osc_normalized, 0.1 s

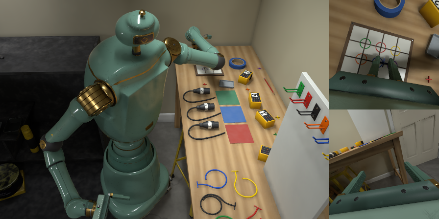R 319 -357 735, 84 54 -7, 53 -84 -11, 110. L 71 703 859, 37 30 -88, 64 -77 2, 24. Base. Camera 791 -719 1817, -44 60 -66, 80 60 1

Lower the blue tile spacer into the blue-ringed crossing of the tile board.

[0.000, 0.000, 0.000, 0.000, 0.000, 0.000, -1.00, -0.015, 0.002, -0.030, -0.002, 0.003, -0.004, 1.00, 0.000, 0.000, 0.000]
